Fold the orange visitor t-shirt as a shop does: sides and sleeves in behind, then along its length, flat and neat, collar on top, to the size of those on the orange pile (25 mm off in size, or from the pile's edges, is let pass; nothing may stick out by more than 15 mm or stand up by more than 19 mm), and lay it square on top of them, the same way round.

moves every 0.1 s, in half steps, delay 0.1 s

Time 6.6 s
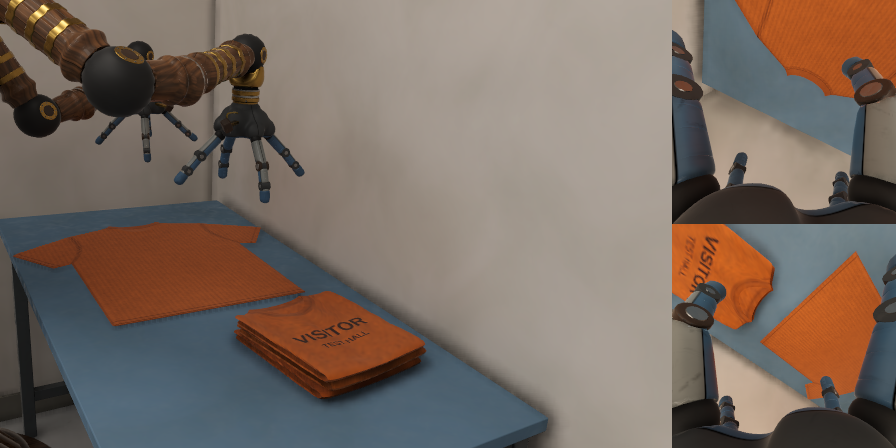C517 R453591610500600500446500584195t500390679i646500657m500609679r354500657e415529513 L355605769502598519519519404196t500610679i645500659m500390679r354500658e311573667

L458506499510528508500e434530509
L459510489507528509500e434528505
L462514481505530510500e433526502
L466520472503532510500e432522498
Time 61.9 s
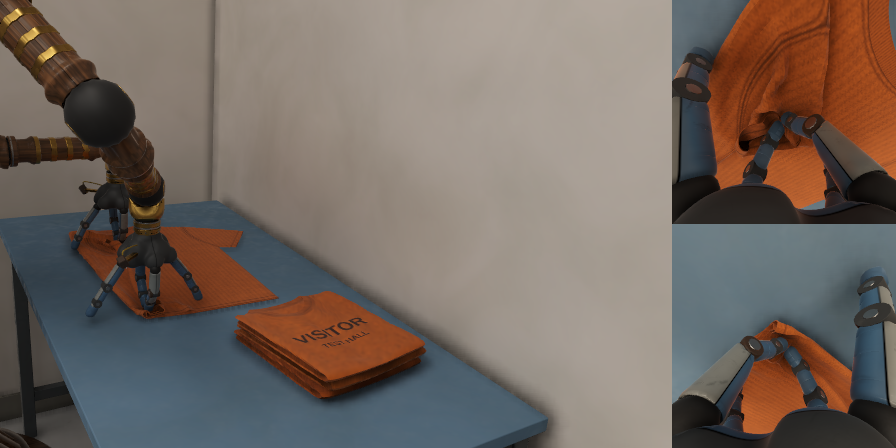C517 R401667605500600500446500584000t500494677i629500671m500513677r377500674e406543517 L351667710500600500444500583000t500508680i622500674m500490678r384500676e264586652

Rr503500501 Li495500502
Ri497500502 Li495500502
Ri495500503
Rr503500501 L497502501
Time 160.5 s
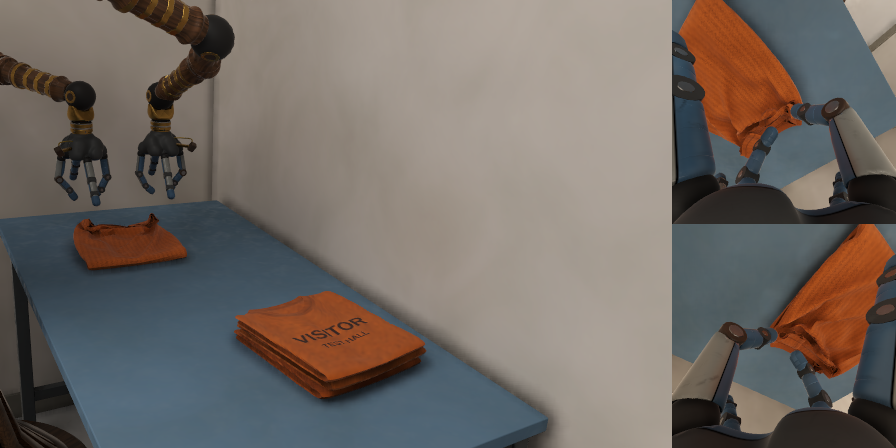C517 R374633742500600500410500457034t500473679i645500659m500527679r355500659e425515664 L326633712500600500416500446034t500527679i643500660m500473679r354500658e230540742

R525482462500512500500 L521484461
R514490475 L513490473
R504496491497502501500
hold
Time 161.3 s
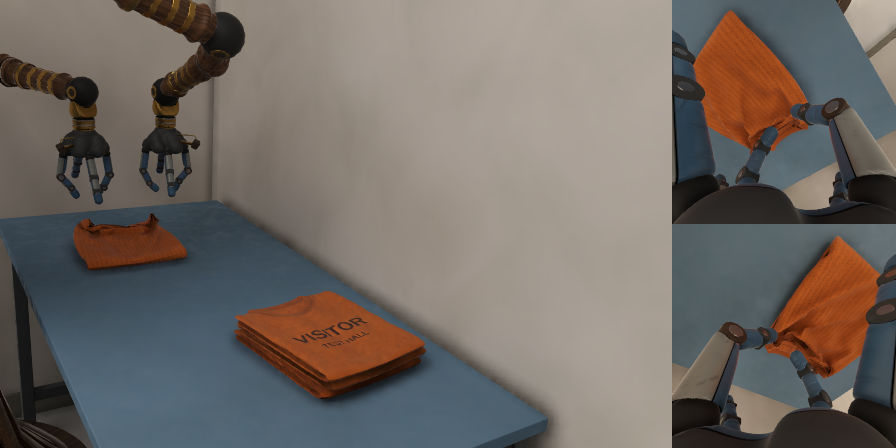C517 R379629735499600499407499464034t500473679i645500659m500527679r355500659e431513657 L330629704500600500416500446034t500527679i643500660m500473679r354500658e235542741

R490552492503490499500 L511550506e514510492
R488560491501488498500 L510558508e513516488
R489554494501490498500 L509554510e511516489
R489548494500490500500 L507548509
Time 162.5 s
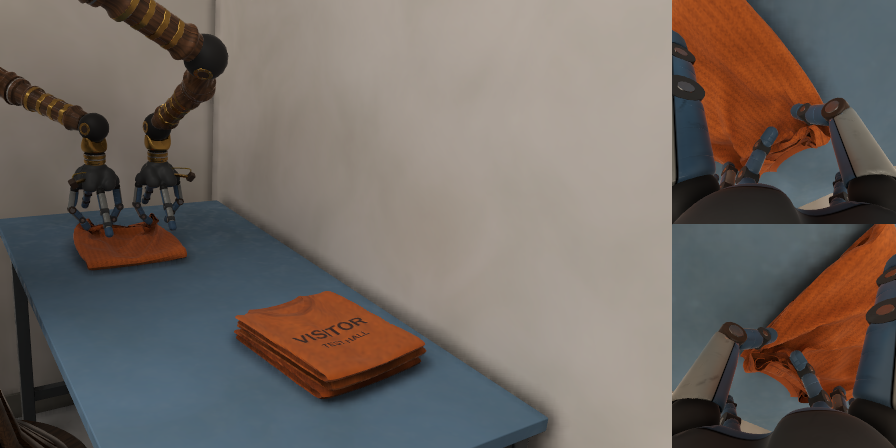C517 R373656734500600500415500448034t500473679i645500659m500527679r355500659e420528661 L335656711500600500416500446034t500527679i643500660m500473679r354500657e241550735

R490512505501498498500 L497512507
R491508507 L495508509
R492504510 L492506510e498494506
R491502512 L489504513
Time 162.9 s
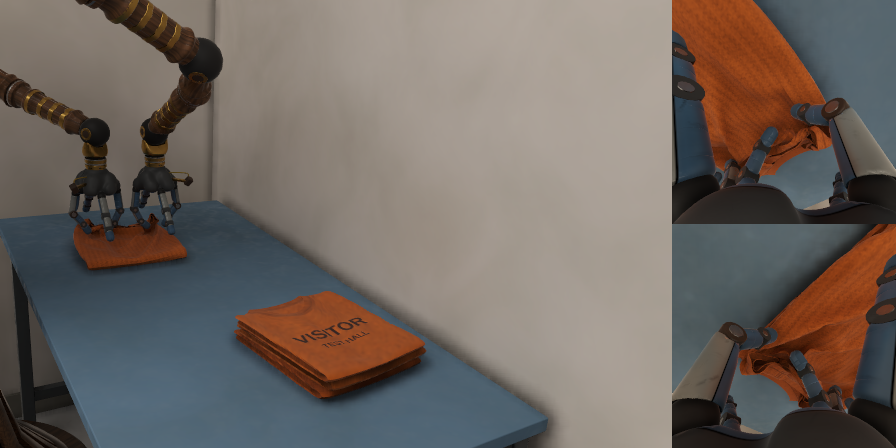C517 R371659735501600500416501446034t500473679i645500659m500527679r355500659e417529662 L335658713500600500416500446034t500527679i643500660m500473679r354500657e240550735

R489502513 L489504513
R488502515 L488502515
R488502515 L490502515
R489502513 L490502515
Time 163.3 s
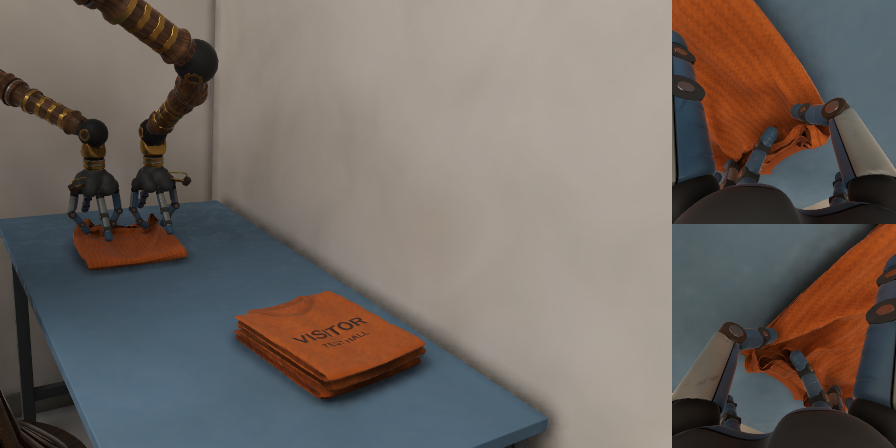C517 R369660739501600500416501446034t500473679i645500659m500527679r355500659e414530665 L332660716500600500416500446034t500527679i643500660m500473679r354500657e238549736

R489502513 L488502515
R491502514 L488502515
R490502515 L488502515
R490502515 L489502513
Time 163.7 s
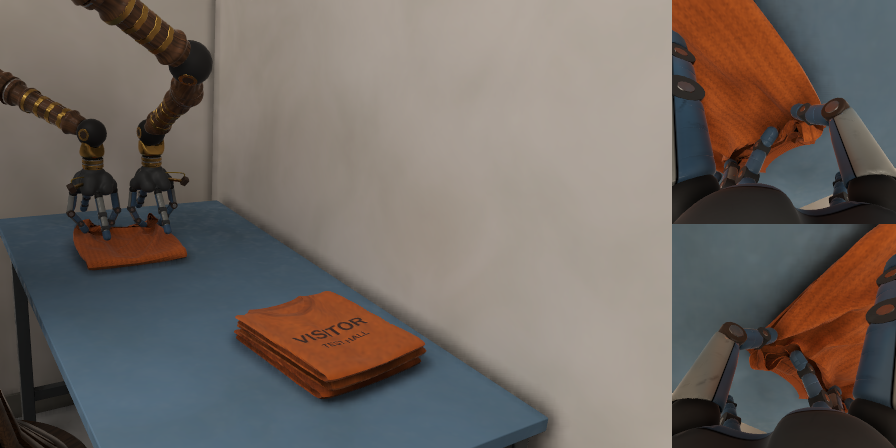C517 R367661742501600500416501446034t500473679i645500659m500527679r355500659e410531667 L330660720500600500416500446034t500527679i643500660m500473679r354500657e236548737

R490502515e477500517 L489502513
R491502514 L489502513
R491500514 L489502513
R491500512 L491502514
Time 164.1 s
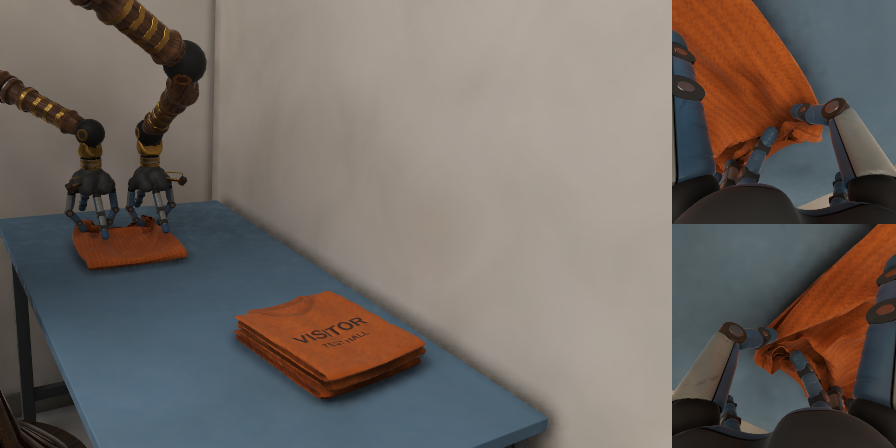C517 R364662747501600500416501446034t500473679i645500659m500527679r355500659e405532671 L327661724500600500416500446034t500527679i643500660m500473679r354500657e233547737

R491502512 L491502512
R491502512 L491502512
R491502512 L489502511e498492506
R492502510 L489502511
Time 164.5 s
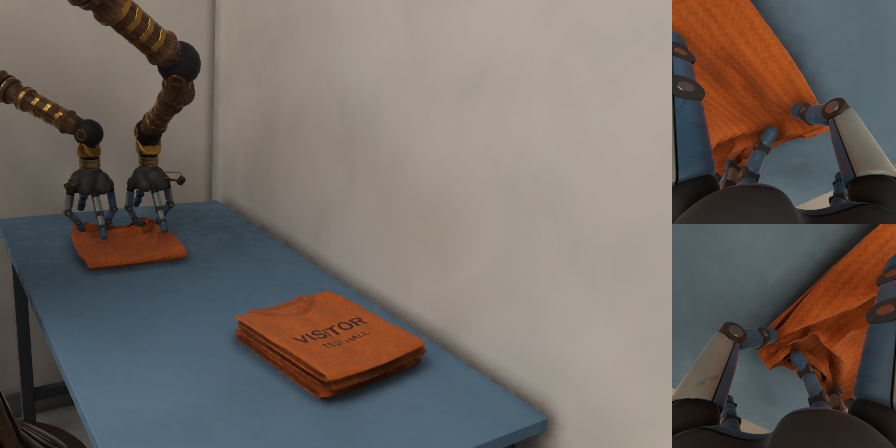C517 R363662749501600500416501446034t500473679i645500659m500527679r355500659e402532672 L325662727500600500416500446034t500527679i643500660m500473679r354500657e232546737

R493502508 L492502510
R495502509 L493504508
R495502507 L493504506
R496504505 L494504504
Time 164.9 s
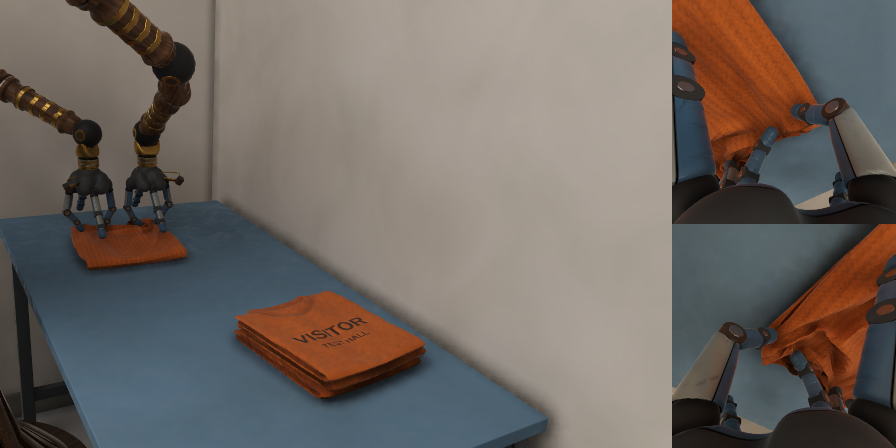C517 R361663752501600500416501446034t500473679i645500659m500527679r355500659e398533674 L323663729500600500416500446034t500527679i643500660m500473679r354500657e231545738

R496504505 L496506505
R496506505 L496508505
R499508504 L497508503
R499508502 L497508503
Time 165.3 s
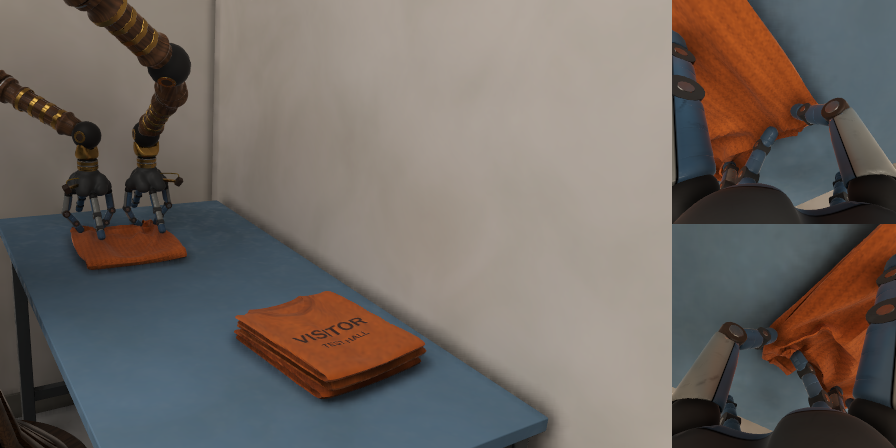C517 R360665754501600500416501446034t500473679i645500659m500527679r355500659e395534675 L322665731500600500416500446034t500527679i643500660m500473679r354500657e230546738

R497508501 L497508501
hold
hold
Rm498501501
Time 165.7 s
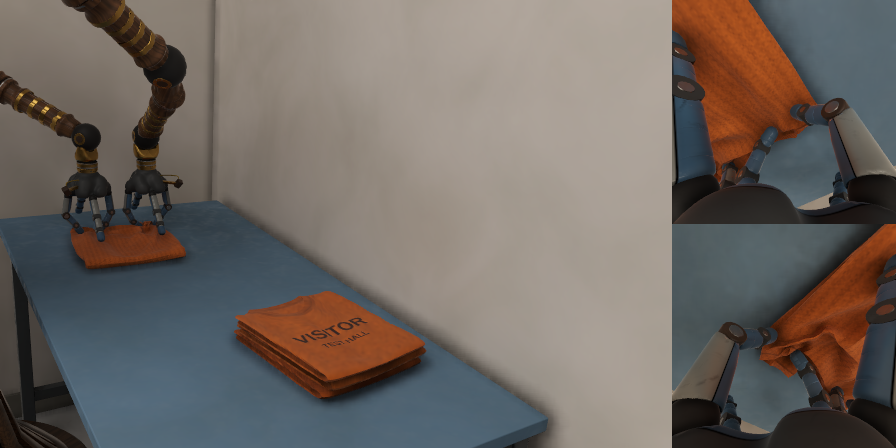C517 R360666755501600500416501446033t500473679i645500659m501526678r355500659e393535676 L322666731500600500416500446033t500526678i643500660m500473679r354500657e230546737

Rm498502501 Lt500501501
Rm497502501 Lm499500501
Rt500499500m497503501 Lt500503501m499498501
R501496498t500497500m497506501 L498498499t500505501m499496501
R501490498499500502500t500497500m498507501 L498492499t500505501m499495500
R501482498499502502500 L499484497t500505501
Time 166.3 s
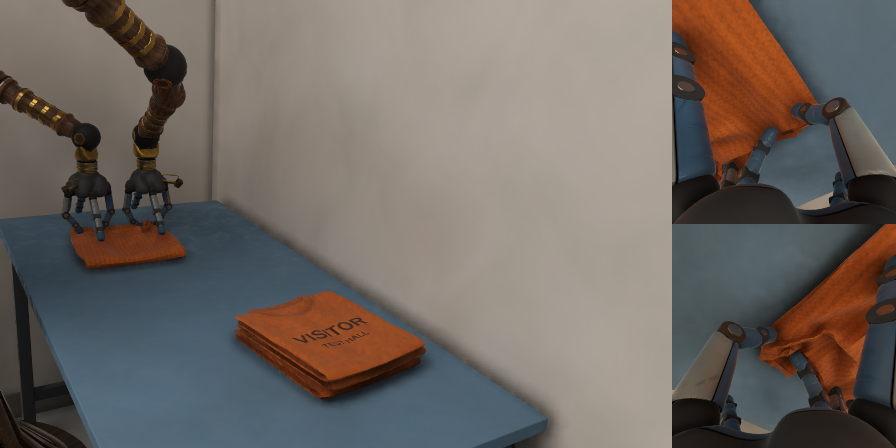C517 R360665755500600500416500446039t500471679i645500659m499529679r355500659e393535676 L322665732500600500416500446039t500529679i643500660m500471679r354500657e230546738

R501478496m499504501 L499478497500498500500
R501474496502502501500m501500500 L499476497t500501500m501500500
R501472496502504501500m501498500e513484505 L500474496500498500500t500498499
R503470497500506500500 L500472494502496501500
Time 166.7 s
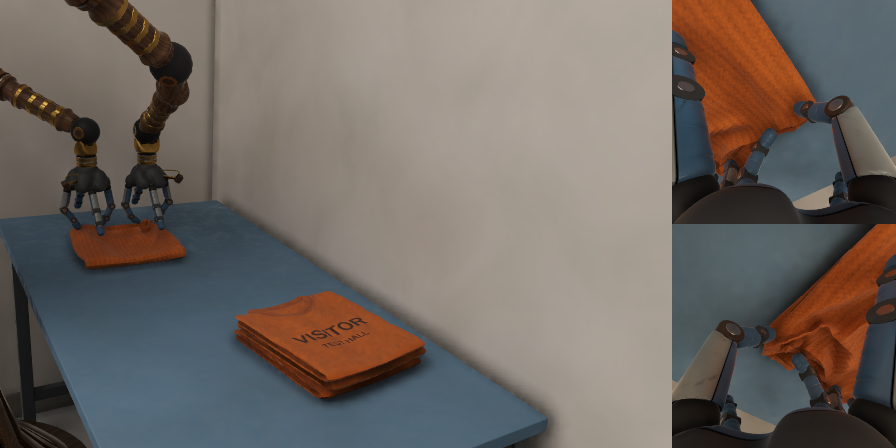C517 R360661755500600500415500448043t500470679i645500659m499532679r355500659e397533675 L321661732500600500416500445044t500532680i643500660m500469679r354500657e228544738

R504468495500506500500m501498500 L501470492m500501500e500488511
R510464491500508500500 L503464486500496500500e500488511
R518458487500512500500 L506458479500492500500e498492506
R522456481497516501500 L510458469500490500500
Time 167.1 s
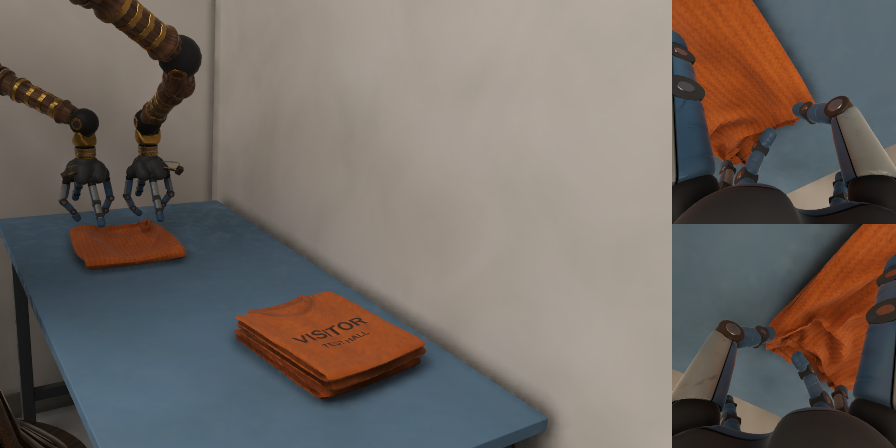C517 R361654754500600501412500453041t500470679i645500659m500530679r355500659e402529675 L322654730500600500418501442041t500530679i643500660m500470679r354500657e227542740

R526454478497518501500 L510456463499490502500
R526458476500520500500 L510458461499488502500
R526462476500520500500 L512462462500488500500
R527466474498520499500e533482480 L512466462500488500500
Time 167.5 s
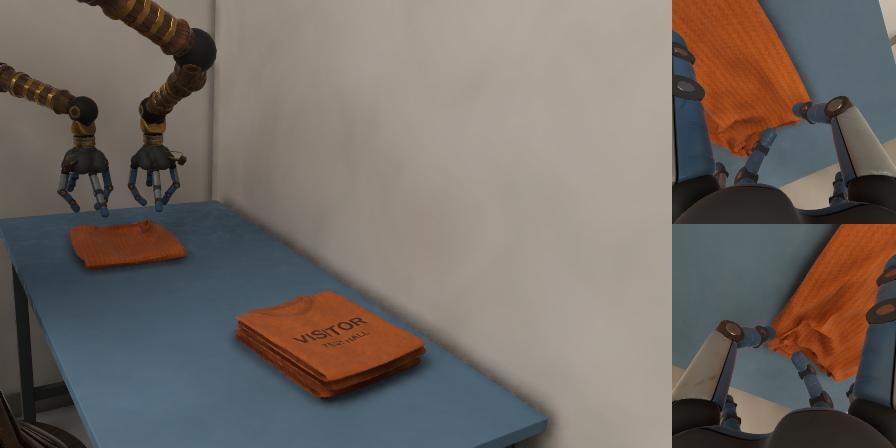C517 R367644749500600501406500467040t500470679i645500659m500530679r355500659e412524670 L324644722500600500424500435041t500530679i643500660m500470679r354500657e226542740

R528468470499522502500e536482477 L513470460500488500500
R530470466499522502500 L516472457500488500500
R535472464498522499500 L518472453500488500500
R536476460498524499500 L519474450500488500500e527514491
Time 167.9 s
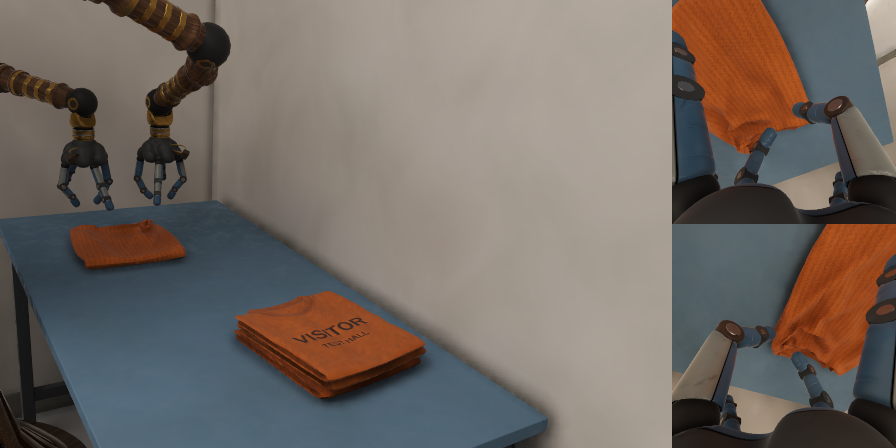C517 R374637743500600501401500483040t500470679i645500659m500530679r355500659e422520664 L327638713500600500430501428041t500530679i643500660m500470679r354500657e228545738

R537478459499526502500 L520476448500486500500e530516490
R527484469499518502500 L512484462500490500500
R509494486498508499500 L505494482500496500500
R499498497
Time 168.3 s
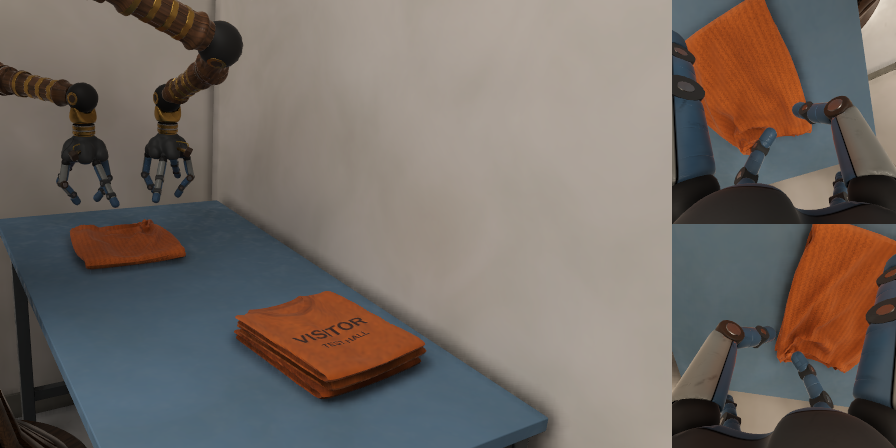C517 R380633736499600501400499499040t500470679i645500659m500530679r355500659e430518655 L331633704500600501437501423041t500530679i643500660m500470679r354500657e232548736

hold
hold
hold
hold
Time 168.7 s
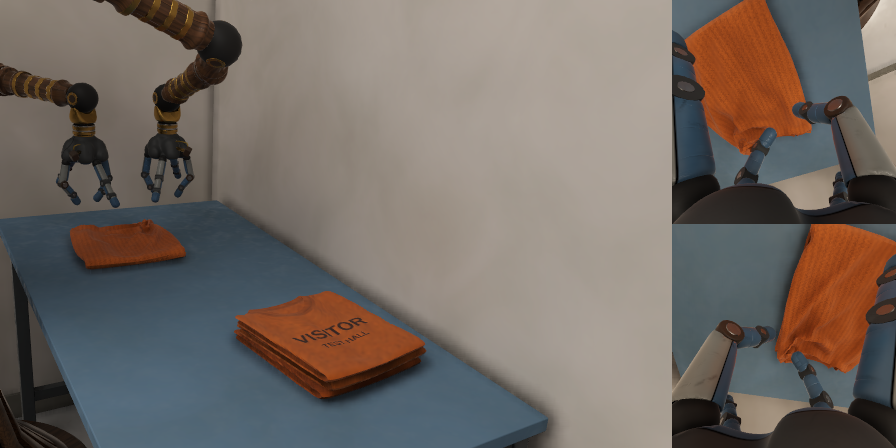C517 R380633736500600500400500499040t500470679i645500659m500530679r355500659e430518656 L331634705500600500437500423041t500530679i643500660m500470679r354500657e232549736

hold
L496500499
hold
hold
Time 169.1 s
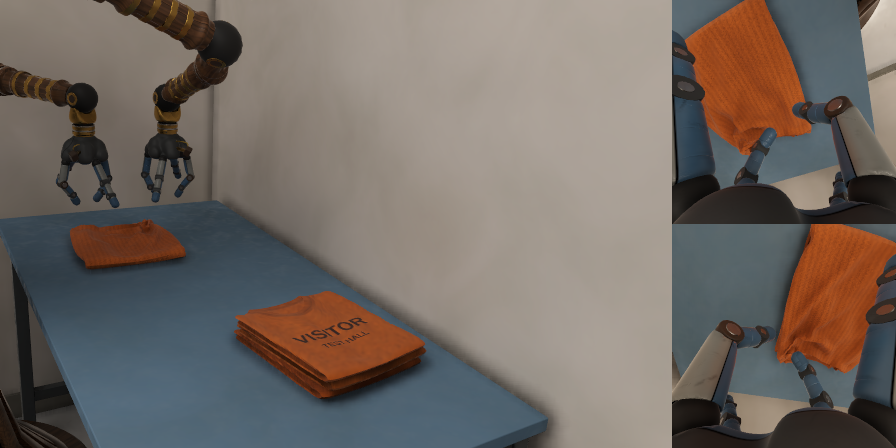C517 R380633736500600500400500499040t500470679i645500659m500530679r355500659e430518656 L330634704500600500437500423041t500530679i643500660m500470679r354500657e232549736

R496500500500506500500m500501500 L502498494500496500500t500499500i503500498m500501500
R492504503500514500500t500494500m500506500 L504498489500494500500t500498499m500504498
R492504505500520500500t500493500m500507500 L505500487500492500500t500489495i499500501m500516492r504500504
R490504505500520500500 L507500488500492500500t500499499i501500499m500502499r500500501
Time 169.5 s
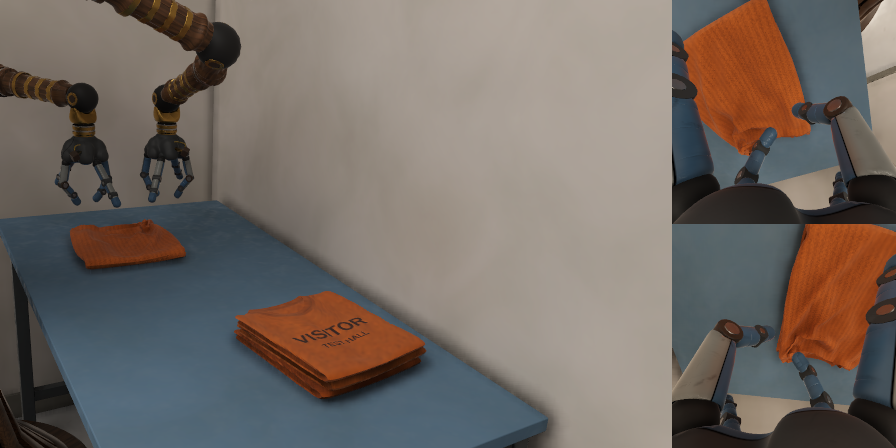C517 R379634737500600500400500509050t500465679i645500659m500534679r355500659e429520656 L331634703500600500440500420031t500526677i645500658m500476676r355500658e233550734

R488506504500522500500 L508500486500490500500t500492497i496500503m500511495r504500503
R487506506500524500500e486510510 L506500485500488500500t500486493i494500505m500520489r505500504
R489506507503526499500e485510511 L506498483502488501500t500481489i493500505m500526483r508500506
R486506508501528498500 L509498482502488501500t500508504i507500493m500490506r493500494
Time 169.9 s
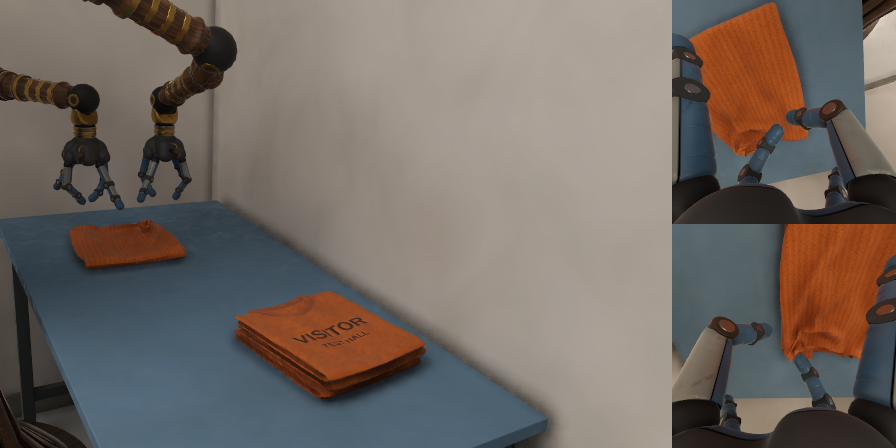C517 R377636739500600500403500524054t500463679i645500659m500537679r355500659e427522657 L333634700500600500446500416002t500514671i637500665m500492668r363500665e234552732

R485508507500528500500 L509500482500488500500t500516509i507500494m500478513r493500494
R485508507502530501500 L509500482500488500500m500479512r492500493
R486508508502532501500 L510500480500486500500i505500496r495500496
R485508507500532500500 L510500480500486500500
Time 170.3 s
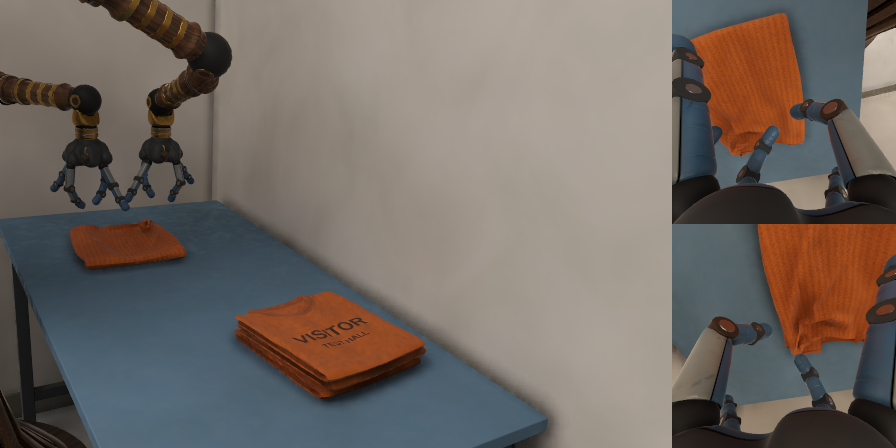C517 R374638741500600500413500549054t500463679i645500659m500537679r355500659e423526658 L335634696500600500456500410033t500527679i638500665m500474678r361500664e237557728

R484508509500532500500e480514514 L509500478500486500500i505500496
R483508511500532500500e480512514 L510500478501484498500i505500496r495500496
R484510509500534500500e477518510 L510500478501484498500i505500496r496500496
R484510509501536498500e477518509 L510500478500486500500i504500496
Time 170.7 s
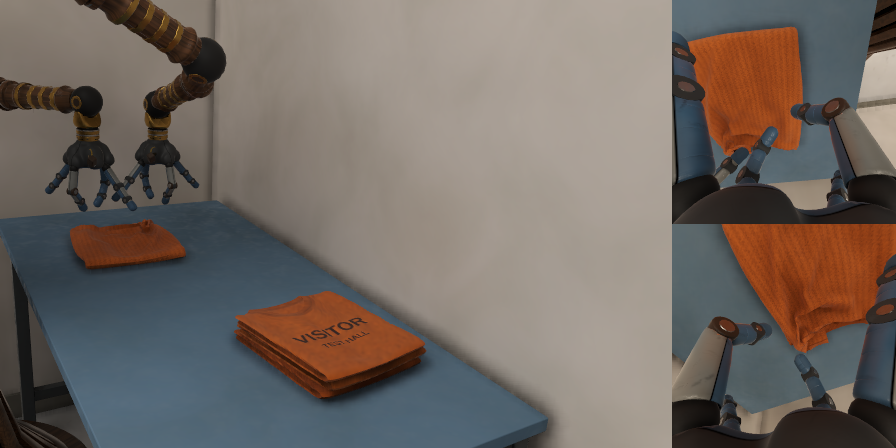C517 R371640743499600500426500568054t500463679i645500659m500537679r355500659e420529660 L338634692500600500466500406034t500527679i642500661m500474679r356500659e238560725

R483508511503536499500e477516509 L510500478500486500500
R483508511502534501500 L510500478500484500500
R482510508500534500500 L510500480502484501500
R482510508500536500500 L510500478502484501500
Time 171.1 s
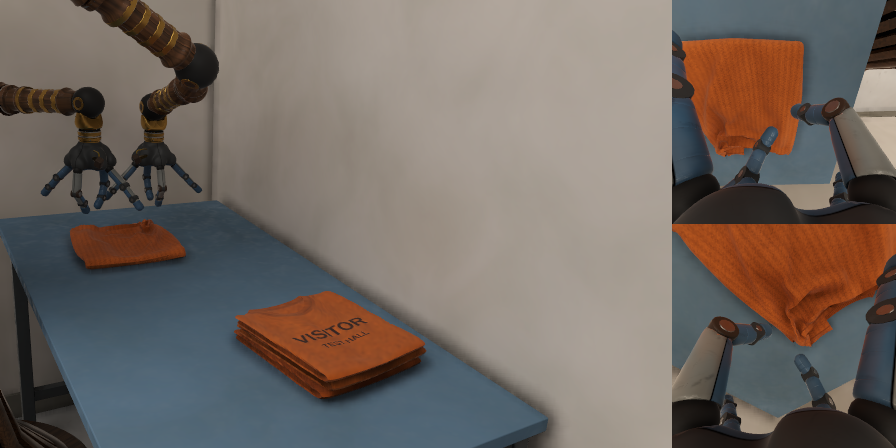C517 R367643746500600500448500585054t500463679i645500659m500537679r355500659e415532661 L340634688500600500478500403034t500527679i646500658m500474679r354500657e241564720

R484510509500536500500 L510500478501484498500
R483508511500534500500 L509500478501484498500e512512485
R484508509501534498500 L510500478500486500500
R484508509503534499500e479510511 L510500478500486500500
